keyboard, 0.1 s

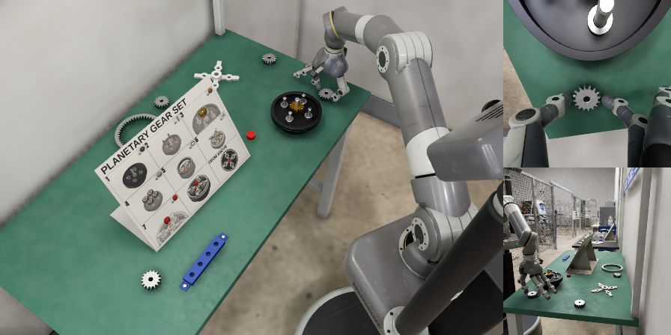R 251 1167 1154, 0 100 0, -67 0 74, 54, tips 0 -41 176, 30 121 160, 0 37 178, -30 122 160. Base. Camera 1199, 0 82 58, 100 1 0

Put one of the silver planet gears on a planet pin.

> x20 thumb 0 1 0 middle 0 -2 0
